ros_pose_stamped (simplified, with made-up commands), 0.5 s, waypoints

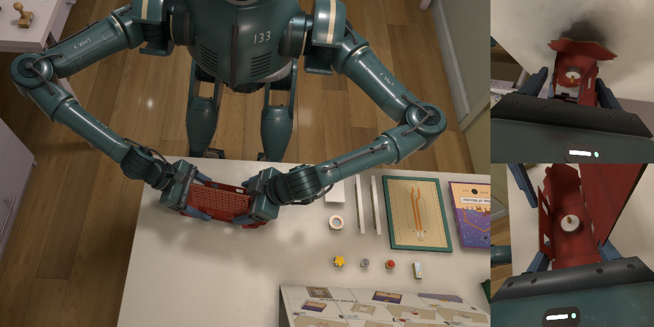R 437 -21 16, 8 77 -63, 100 -10 0, 77. L 442 62 49, -6 -59 -81, 99 -10 1, 88. Base. Camera 820 92 944, -48 -4 -88, -12 99 3
right_pose: {position: {x: 0.4373, y: -0.0213, z: 0.0155}, orientation: {x: -0.669, y: -0.606, z: -0.319, w: 0.287}}
right_gripper: {position: 0.0766}
left_pose: {position: {x: 0.4424, y: 0.0622, z: 0.0488}, orientation: {x: 0.707, y: 0.636, z: -0.228, w: 0.210}}
left_gripper: {position: 0.0877}
base: {forward: 0.0000, left: 0.0000, turn_left: 0.000}

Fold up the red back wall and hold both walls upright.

right_pose: {position: {x: 0.4372, y: -0.0211, z: 0.0155}, orientation: {x: -0.669, y: -0.607, z: -0.319, w: 0.286}}
right_gripper: {position: 0.0744}
left_pose: {position: {x: 0.4428, y: 0.0632, z: 0.0480}, orientation: {x: 0.707, y: 0.636, z: -0.228, w: 0.210}}
left_gripper: {position: 0.1017}
base: {forward: -0.0001, left: -0.0001, turn_left: 0.000}
